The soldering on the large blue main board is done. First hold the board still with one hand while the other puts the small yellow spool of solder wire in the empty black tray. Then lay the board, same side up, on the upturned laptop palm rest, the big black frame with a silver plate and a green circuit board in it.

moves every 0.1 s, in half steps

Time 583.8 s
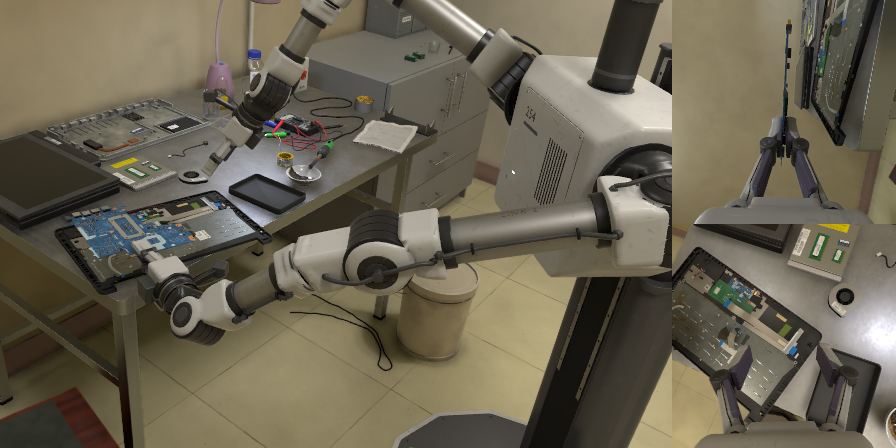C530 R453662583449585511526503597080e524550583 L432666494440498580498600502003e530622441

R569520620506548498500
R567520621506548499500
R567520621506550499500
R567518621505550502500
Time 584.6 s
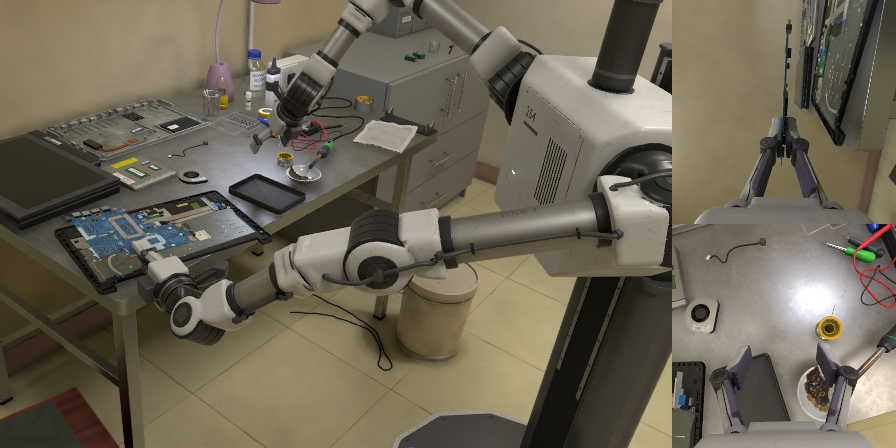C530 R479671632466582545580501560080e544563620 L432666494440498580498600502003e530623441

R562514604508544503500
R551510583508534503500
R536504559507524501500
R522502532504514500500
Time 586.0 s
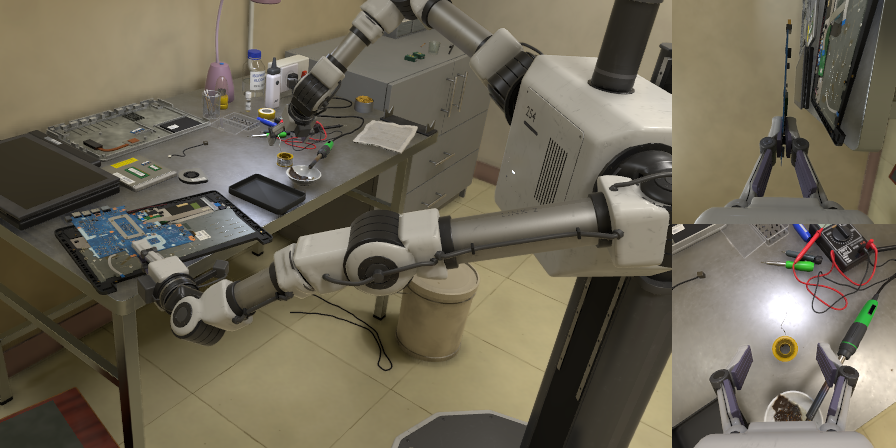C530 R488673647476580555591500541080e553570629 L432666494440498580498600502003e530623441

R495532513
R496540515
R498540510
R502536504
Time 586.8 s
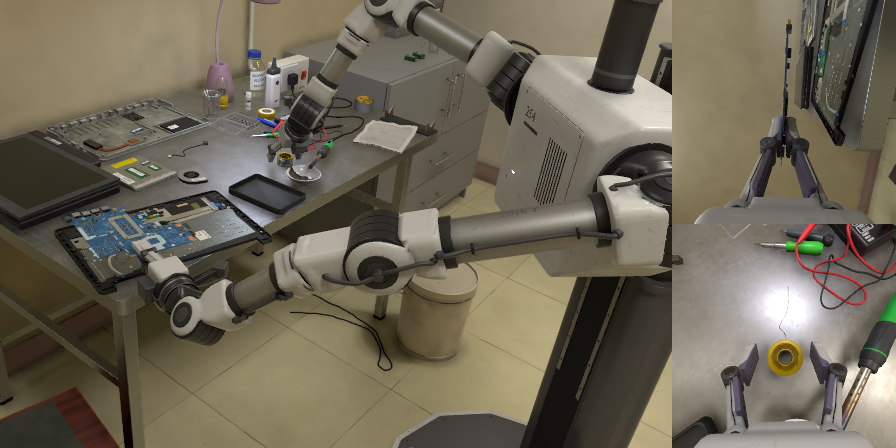C530 R486686650476580555591500541066e542575623 L432666494440498580498600502003e530623441

hold
R504496498501500502471
hold
hold
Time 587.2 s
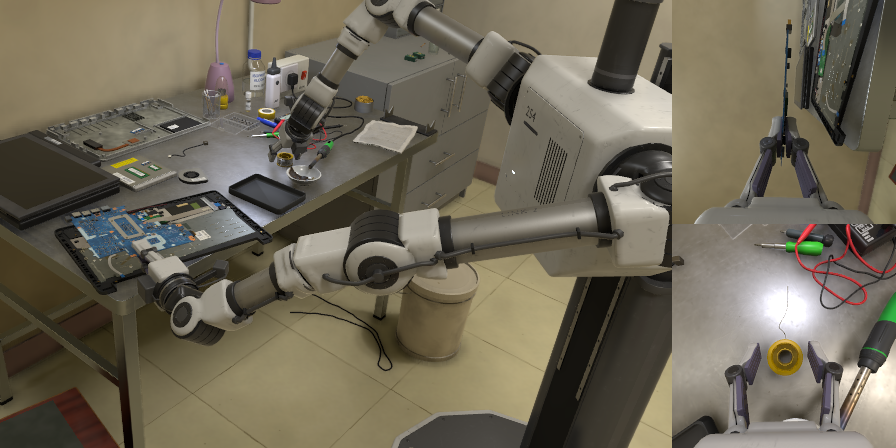C530 R487686650475580555591500541061e542575623 L432666494440498580498600502003e530623441

hold
hold
hold
R502496499500500500494
hold
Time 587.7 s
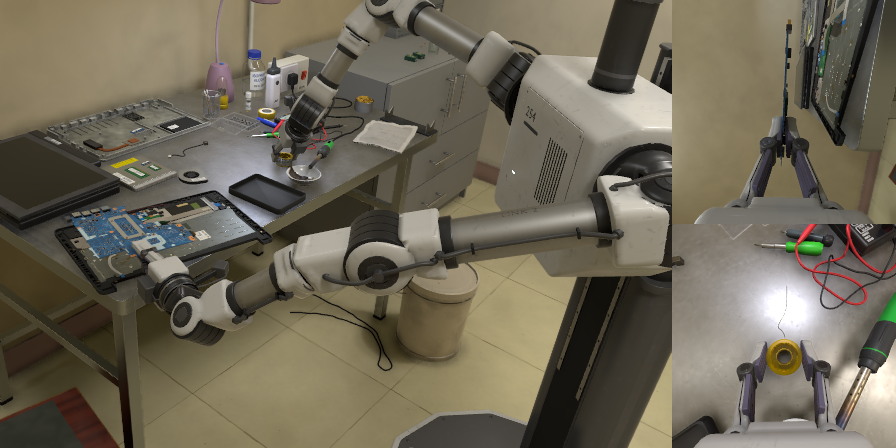C530 R487686650475580555591500541042e542575623 L432666494440498580498600502003e530623441

hold
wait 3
R504476498
R503452497
R503430486500496500500
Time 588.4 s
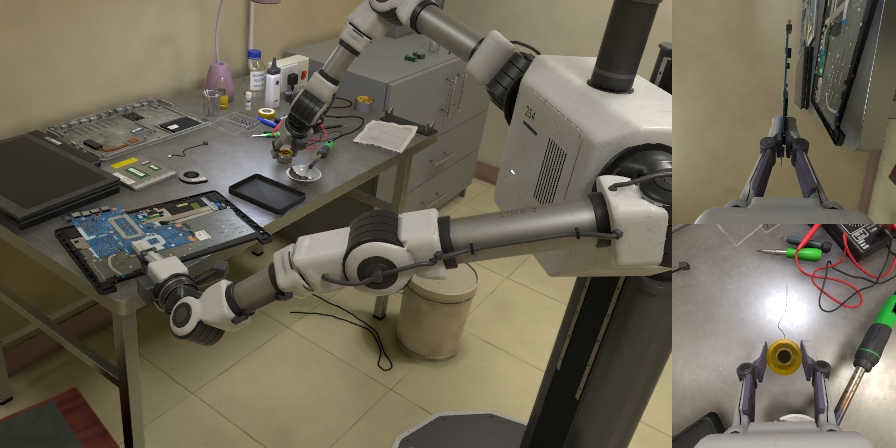C530 R486682650475580555591500541042e546573625 L432666494440498580498600502003e530623441

R501424471502492499500
R497444438502482499500
R495468407500470500500
R494486385500464500500
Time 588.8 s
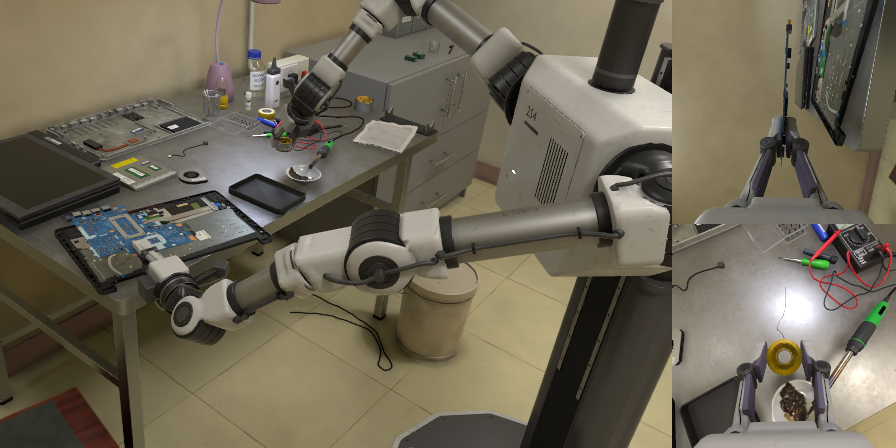C530 R486671639469580552586500551042e552568627 L432665494440498580498600502003e530623441

R492494379500462500500
R494498379500462500500
R494498379498462501500
R494502385497464499500
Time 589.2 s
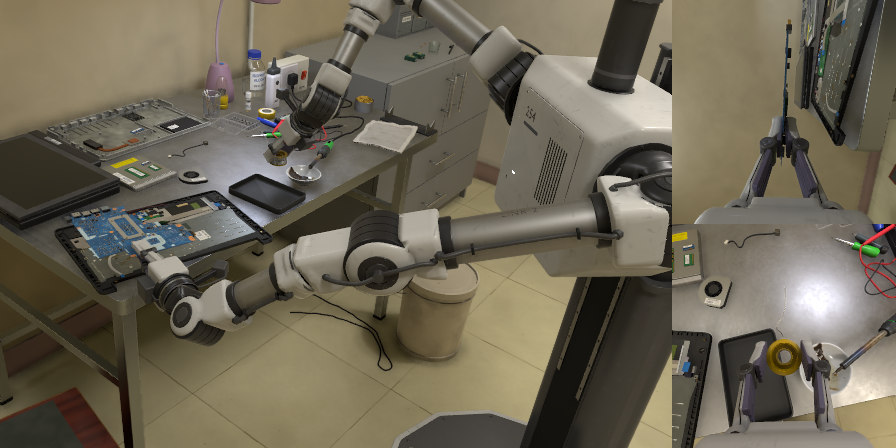C530 R483670615456579543570500572042e542560617 L432666494440498580498600502003e530623441

R494510396497466499500
R499526426499476498500
R501536462498488501500
R503528486498494501500
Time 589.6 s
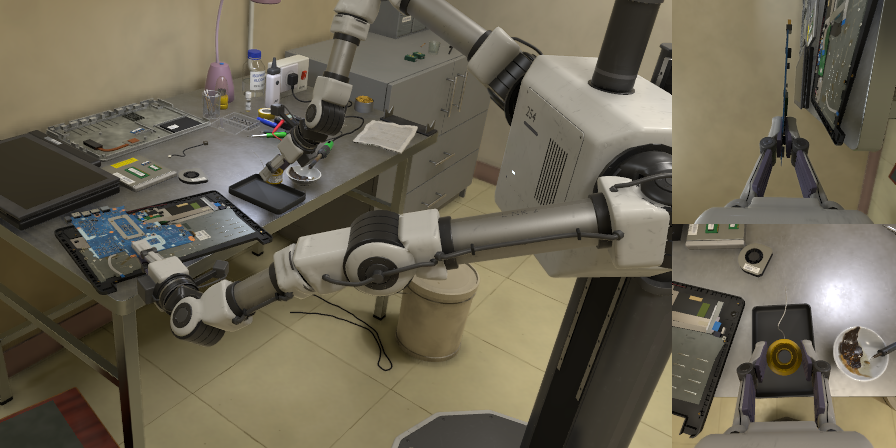C530 R482674600450579535557500582042e531559604 L432666494440498580498600502003e530623441

hold
hold
hold
hold
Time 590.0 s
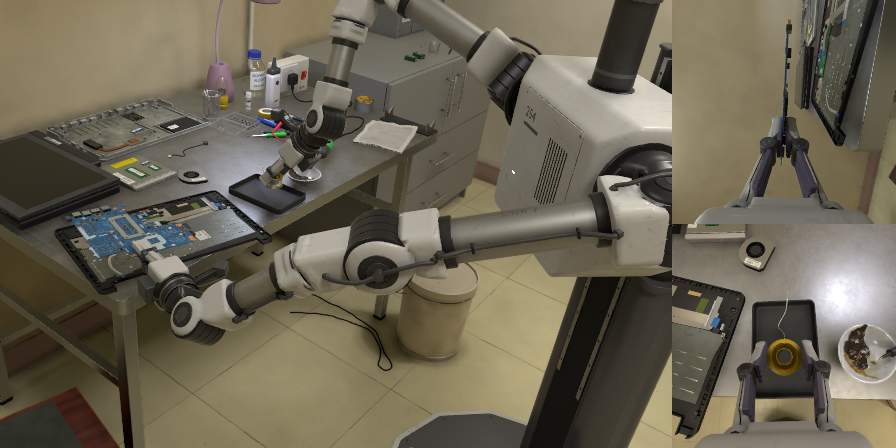C530 R482676599450580534556500583042e530560604 L432665494440498580498600502003e530622441

hold
hold
hold
R500512500
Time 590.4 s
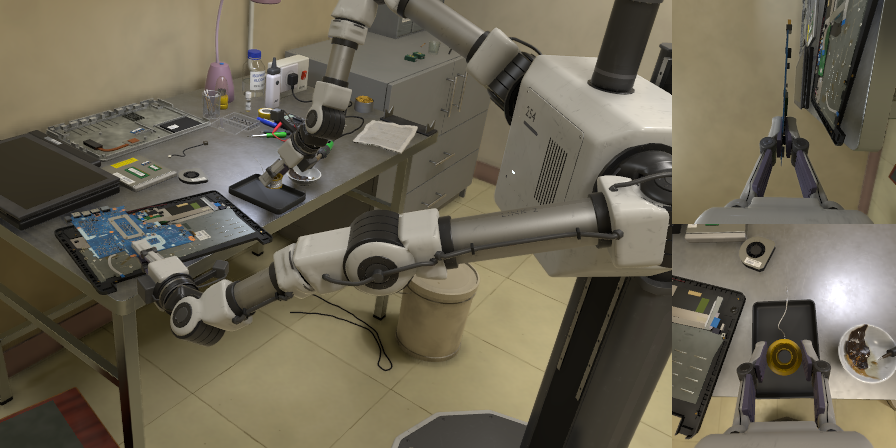C530 R482676599450580534556500583042e530560604 L432666494440498580498600502003e530623441

R498526501
R499532503
R500526500
R502522499
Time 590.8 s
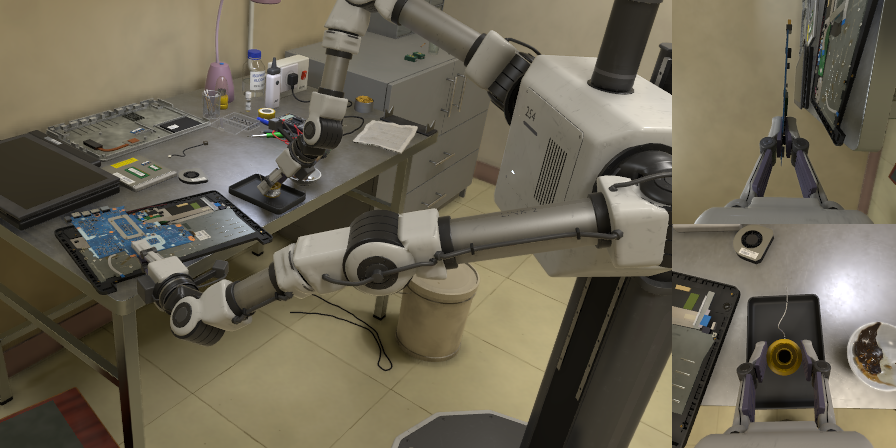C530 R481683600450580534556500583042e526564601 L432666494440498580498600502003e530623441

R504518498
R504510498
hold
hold
hold
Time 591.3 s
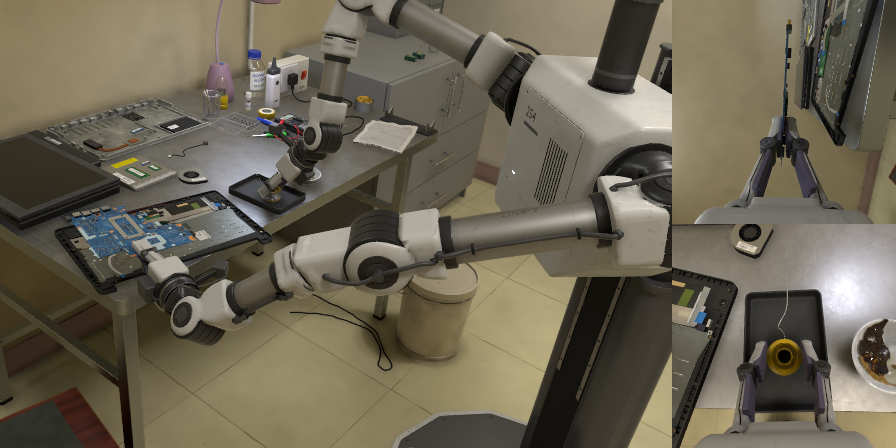C530 R482685600450580534556500583042e525566599 L432665494440498580498600502003e530623441

R502498499500500500515
hold
hold
R502498499
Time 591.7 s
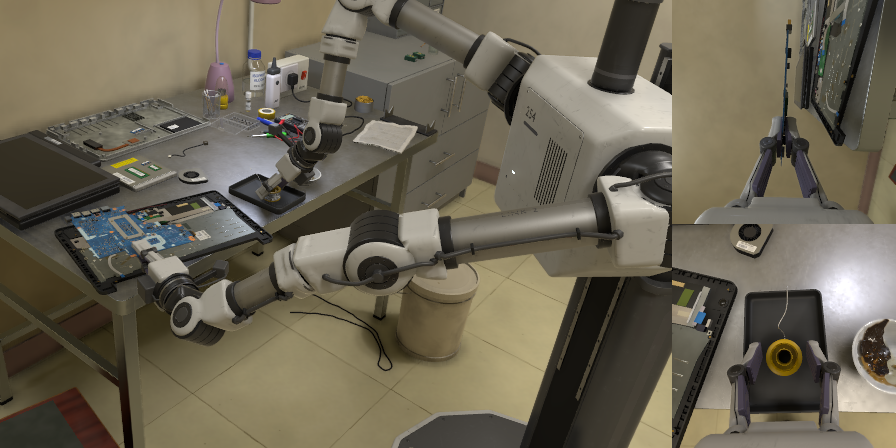C530 R482685600450580534556500583057e525566599 L432666494440498580498600502003e530623441

R502484499
R502462499
R498430494500498500500
R488402488501494497500
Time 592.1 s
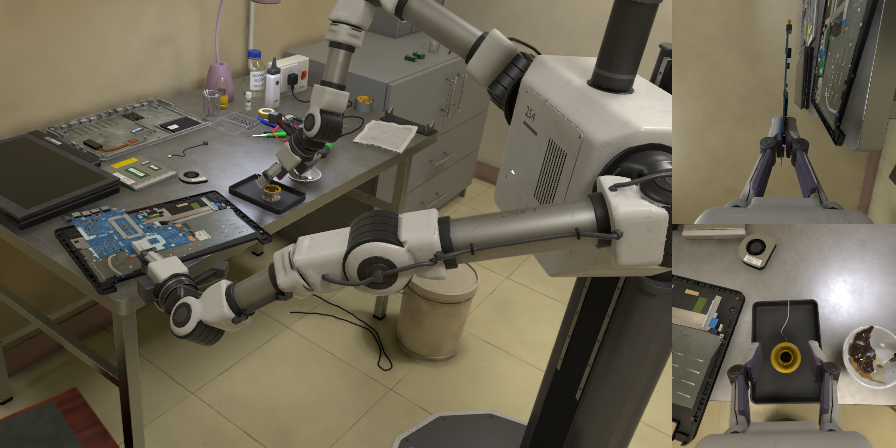C530 R481675599450580533555500583057e529561603 L432666494440498580498600502003e530623441

R468396466499482494500
R442416436497468493500
R420440410494456492500
R409462400494450492500
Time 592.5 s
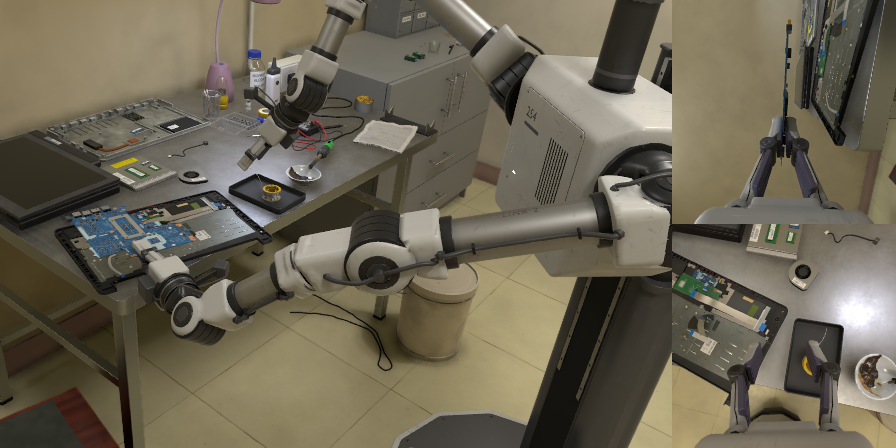C530 R470661589448583522538499592057e532547596 L432665494440498580498600502003e530623441

R406474397495448493500
R406478397495448498500
R407478394492448501500
R409476393492448506500
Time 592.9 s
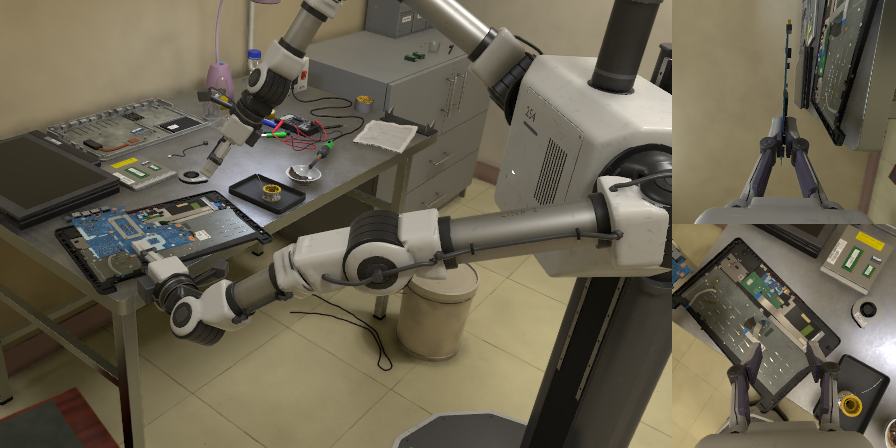C530 R449656565447585498499502600057e524545576 L432666494440498580498600502003e530622441

R406476392492448508500
R407478394491450510500
R405476395489448516500
R407474394489448520500
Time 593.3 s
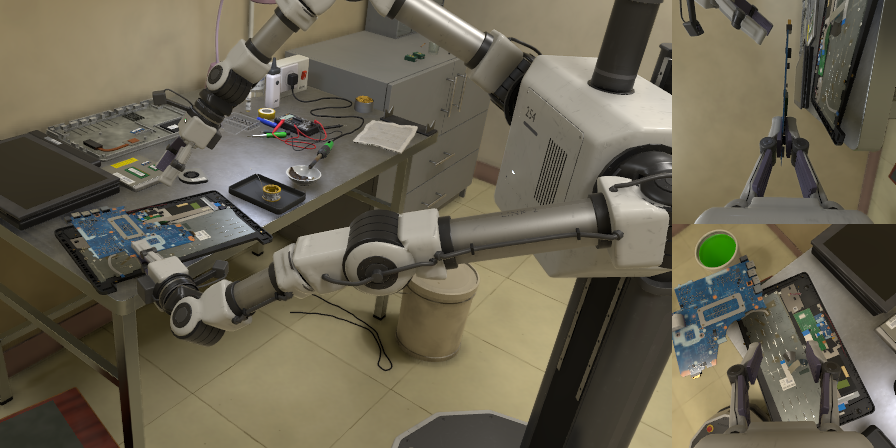C530 R429652544446580474464506593057e517552562 L432666494440498580498600502003e530622441

R412478396489452524500
R422488405489458524500
R440504426492468521500
R463520450495480513500
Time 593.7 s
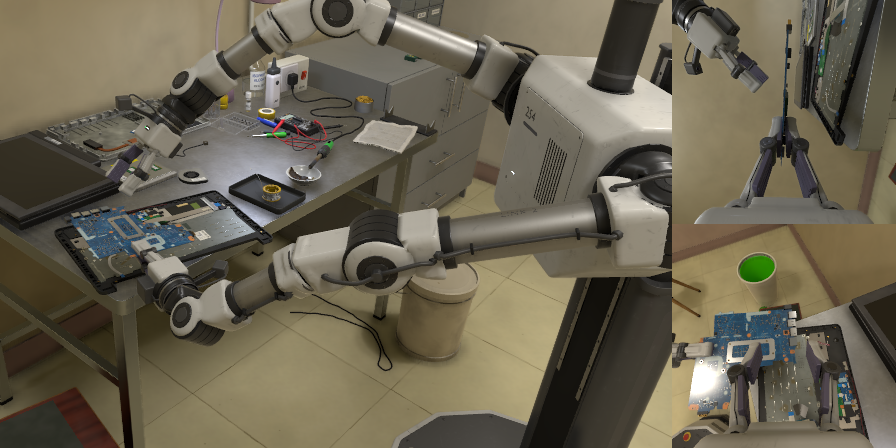C530 R414651527445571456441504580057e511566554 L432666494440498580498600502003e530622441

R482524473497490508500
R495514489
hold
hold
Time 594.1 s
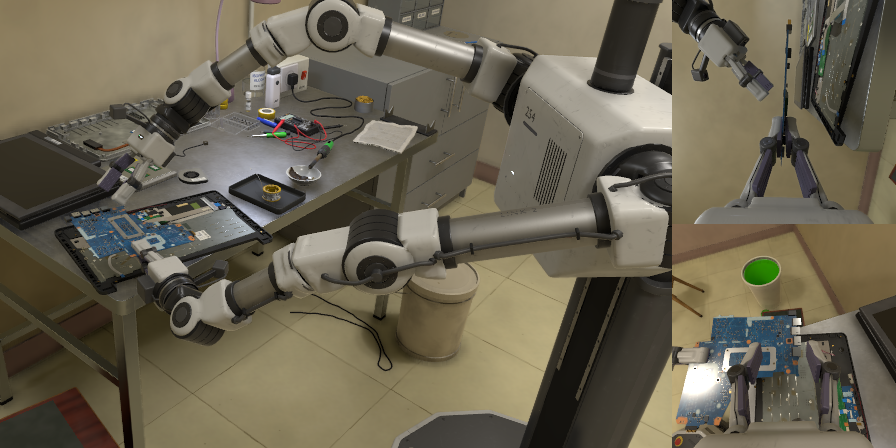C530 R412653525445569453438503579057e509572552 L432666494440498580498600502003e530622441

hold
hold
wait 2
R506500498
hold
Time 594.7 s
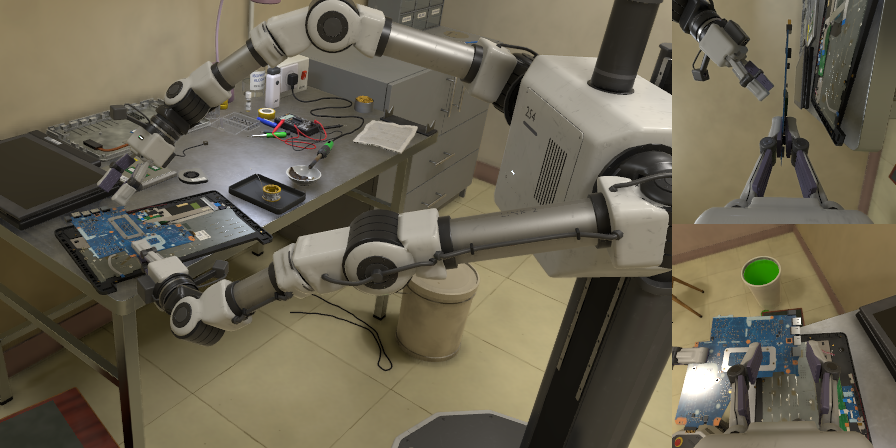C530 R412654525445569453438504579057e509572552 L432666494440498580498600502003e530622441

hold
hold
R500512496
R497524493
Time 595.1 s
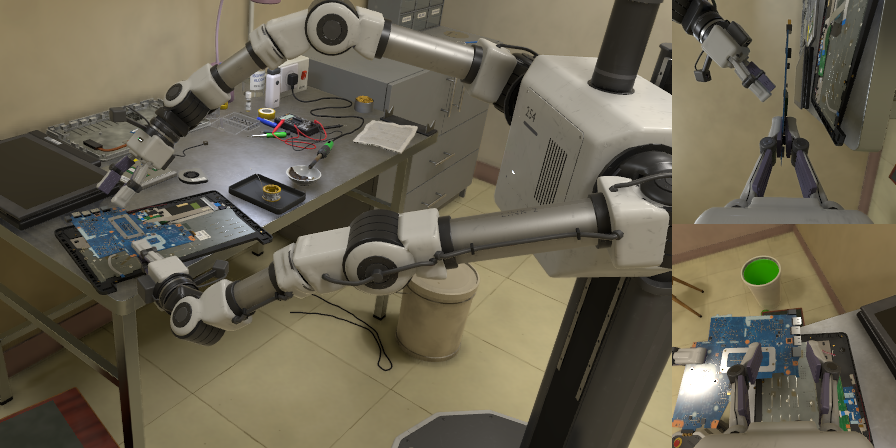C530 R412656524445569453438504579057e509573552 L432666494440498580498600502003e530622441

R496530491498500501500
R499526494
R503522497
R504518498
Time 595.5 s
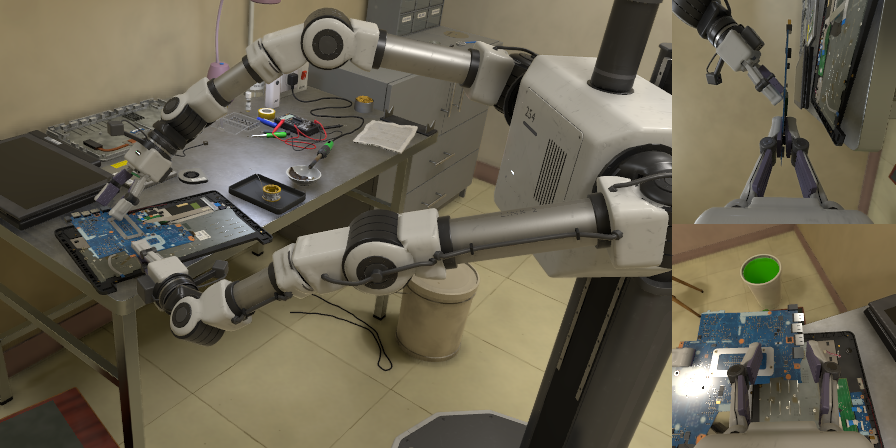C530 R411661523445569453438504579057e508580551 L432666494440498580498600502003e530622441

hold
hold
R506500499
hold
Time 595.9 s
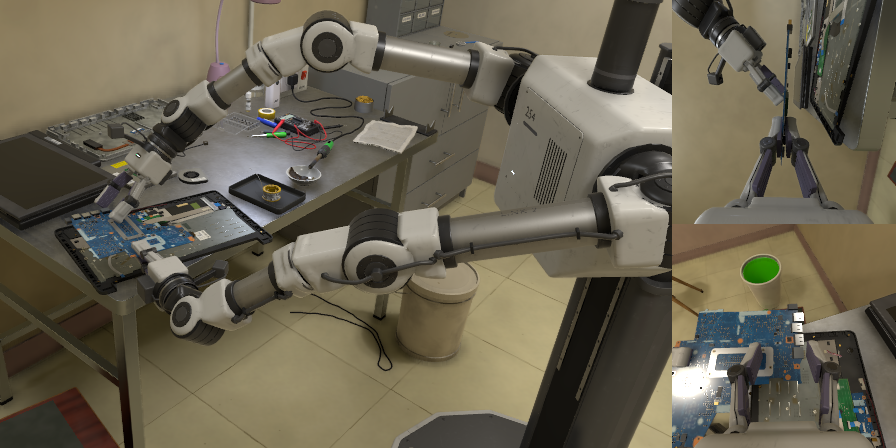C530 R411662523444568453438504579057e508581551 L432666494440499580499600501003e530622441

hold
R504498498500500500486
hold
hold
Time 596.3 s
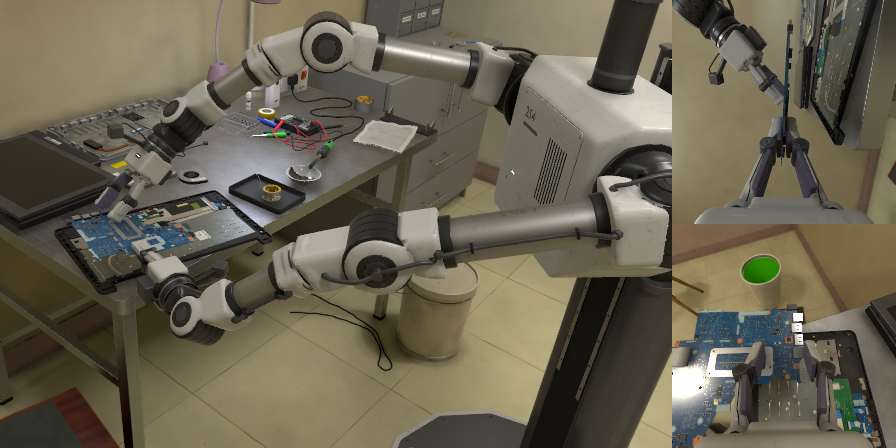C530 R411663524445568453438505579049e508581551 L432666494440498580499600501003e530622441

hold
hold
R506498498500500500493
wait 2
R506494498503500501500
R506490498505500502500
R506488498506500504500
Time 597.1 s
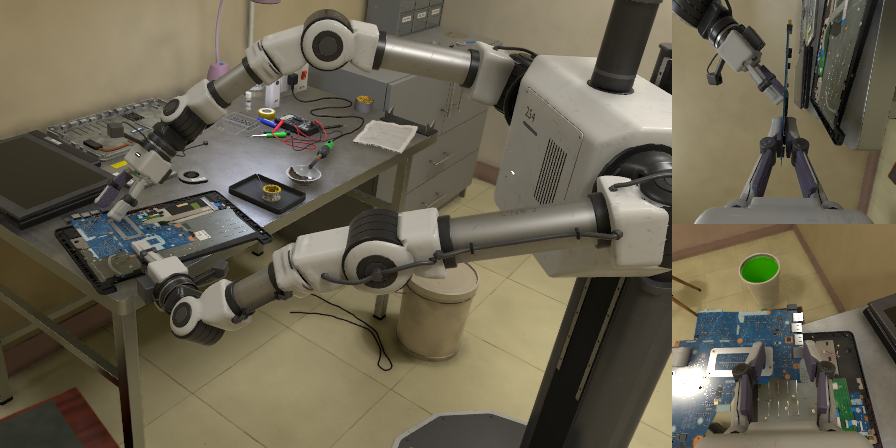C530 R411662523444569454438502579049e508580551 L432666494440498580499600501003e530622441

R507488497504500505500
hold
hold
hold
L506496499500500500514
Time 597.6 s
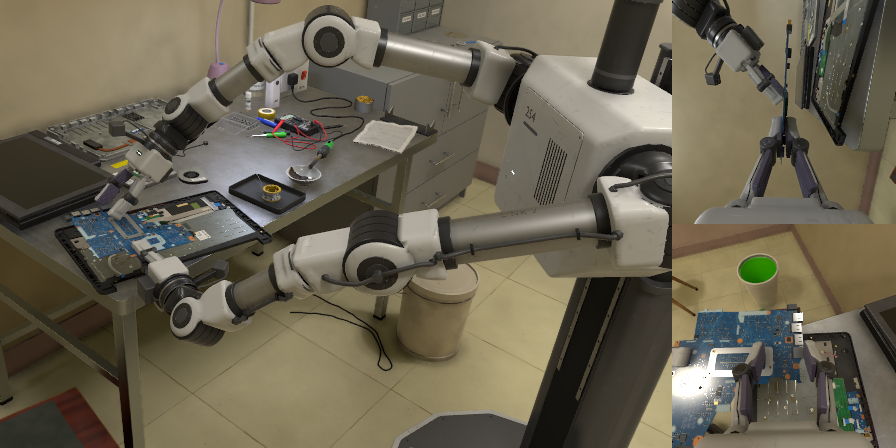C530 R411661523443569455438500579049e508578550 L432666494440497580498600502003e530623441

hold
R506496498
hold
hold
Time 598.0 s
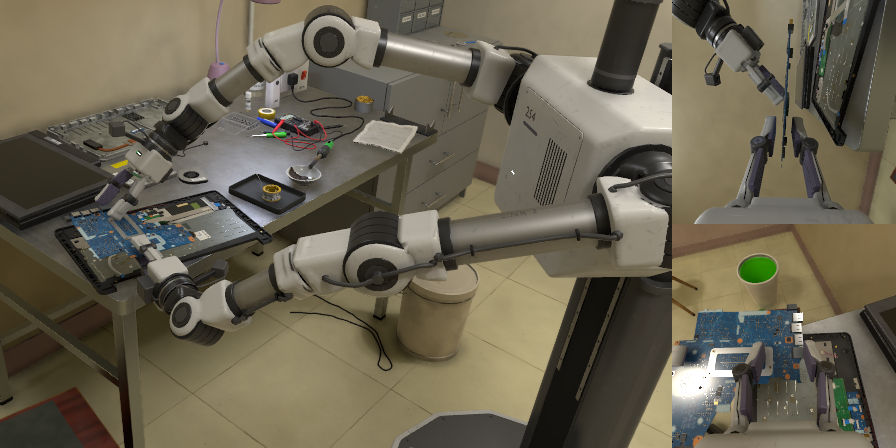C530 R411661523443569455438500579049e508578550 L432665494440497580498600502020e530623441

hold
hold
R506496519 L515496489500500500540
R508498540 L523496477500500500540
R511506561499500498500 L535494461500500500540
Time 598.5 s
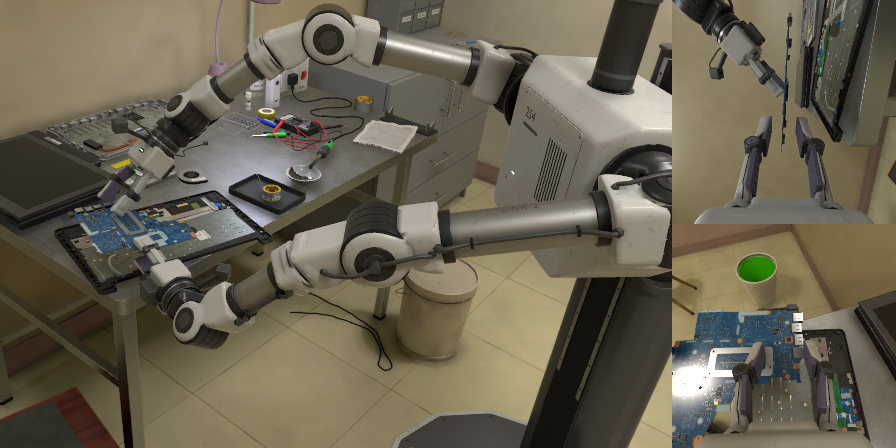C530 R411661529443569455438500579049e508578553 L434666492440497580498600502043e529619440

R514516572501498497500 L544496446500500500539
R516530587504498494500 L543490427500498500500
R514544594505498491500 L534482416500496500500
R513546592505498491500 L512466406498492501500
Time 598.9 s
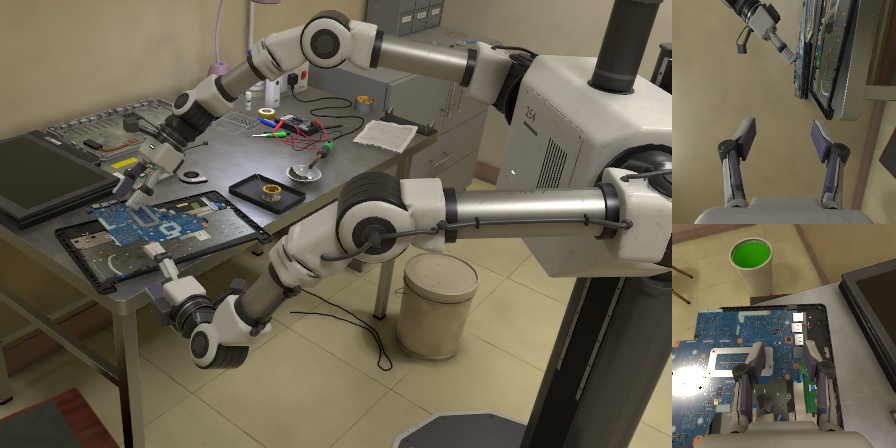C530 R413669547447573456437501577049e508583563 L441664477437498578498600502070e526605434

R513542581506498493500 L493456407498490501500
R513530562505500496500 L487458423498492501500
R512522543505500496500 L489468444500492500500
R507508521 L496482469
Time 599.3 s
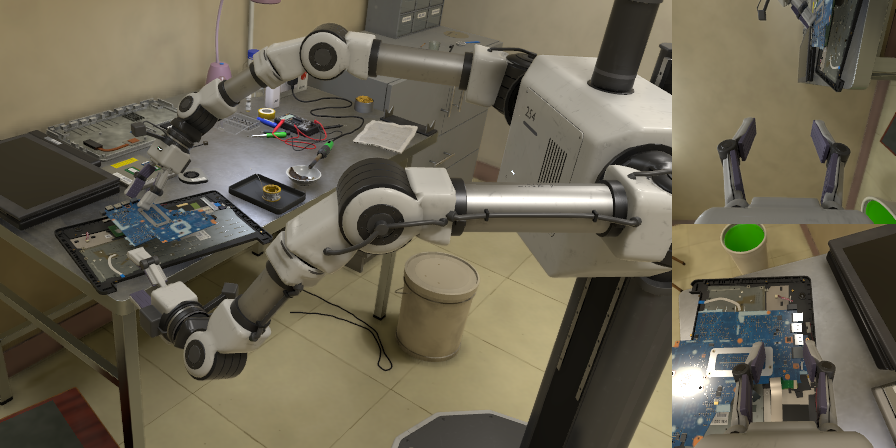C530 R415675559450576458436501577049e509591570 L439657463433499574498600500070e525596425

hold
R504496498
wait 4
R506494498
R505494496 L506496498
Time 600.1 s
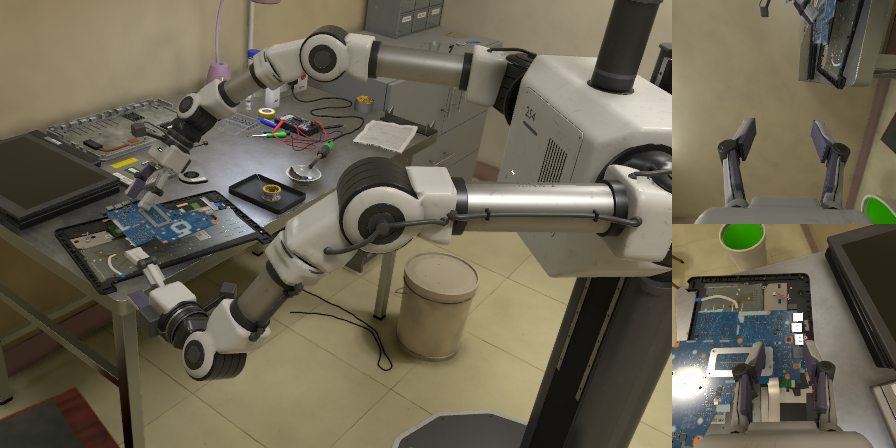C530 R415676559450576458436500577049e509592570 L438656462432499574498600501070e525595425

R505494496
R506494498 L506496498
hold
hold
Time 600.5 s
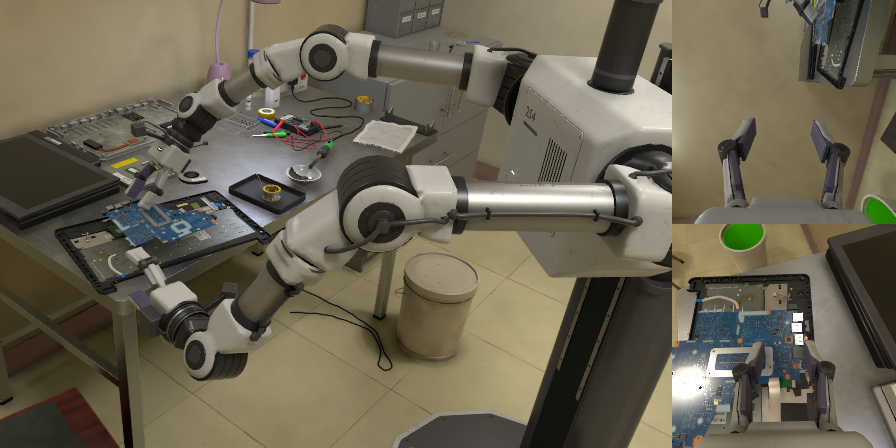C530 R415675559450576458436500577049e509592570 L439656462432499574498600501070e525595425

hold
R504510498
R504524498
R504530498499500503500
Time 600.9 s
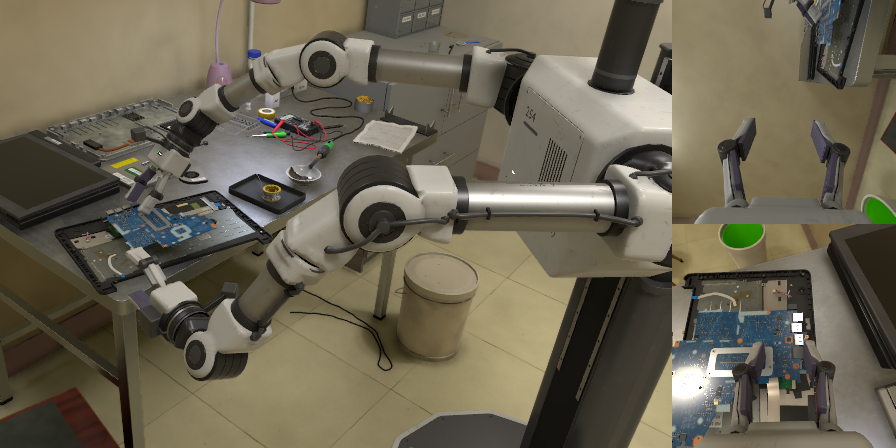C530 R415679559450576458436501577049e509595570 L439656462432499574498600501070e525595425

R504524500
R506518499 L504496498
R506514498
hold
